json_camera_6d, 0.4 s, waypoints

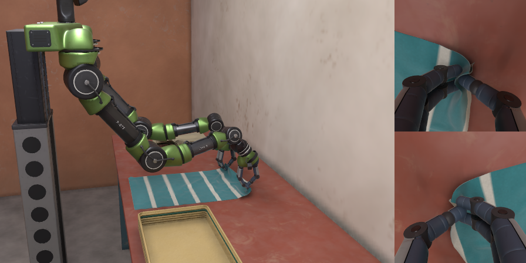R 214 226 1719, 4 96 29, -100 6 -6, 0, tips 0 0 141, 12 3 145, -12 3 144. L 139 172 1973, -4 97 24, 91 -6 41, 0, tips 0 6 142, 12 -6 145, -12 -5 145. Base. Camera 1539, 0 -96 -28
{"right": {"position": [0.214, 0.226, 1.719], "rotation": [0.073, 0.291, -0.954, -0.997, 0.055, -0.060], "gripper": 0.000, "thumb": [0.000, 0.000, 0.141], "index": [0.012, 0.003, 0.145], "middle": [-0.012, 0.003, 0.144]}, "left": {"position": [0.139, 0.172, 1.973], "rotation": [-0.410, -0.236, 0.881, 0.911, -0.064, 0.406], "gripper": 0.000, "thumb": [0.000, 0.006, 0.142], "index": [0.012, -0.006, 0.145], "middle": [-0.012, -0.005, 0.145]}, "base": [0.000, 0.000, 0.000]}

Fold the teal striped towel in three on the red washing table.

{"right": {"position": [0.214, 0.226, 1.719], "rotation": [0.073, 0.291, -0.954, -0.997, 0.055, -0.060], "gripper": 0.000, "thumb": [0.000, 0.011, 0.134], "index": [0.012, -0.010, 0.138], "middle": [-0.012, -0.009, 0.138]}, "left": {"position": [0.135, 0.156, 1.967], "rotation": [-0.409, -0.238, 0.881, 0.913, -0.104, 0.395], "gripper": 0.000, "thumb": [0.000, -0.009, 0.134], "index": [0.012, 0.007, 0.138], "middle": [-0.012, 0.008, 0.139]}, "base": [0.000, 0.000, 0.000]}
